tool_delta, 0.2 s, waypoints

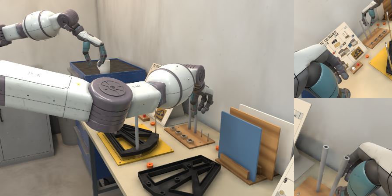R 235 414 1134, -9 96 26, 82 -8 57, 22, tips 22 37 153, 34 79 155, 9 80 154. L -276 222 1345, 0 100 0, -98 0 -18, 22, tips 21 -37 153, 33 -79 155, 9 -80 155. Base. Camera 547, 0 30 96, 100 1 0

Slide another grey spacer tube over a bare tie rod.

R502500516500500500501t500499500i500500500m500502500 L500499500500500500499t500500500i500500500m500500500 B499500500
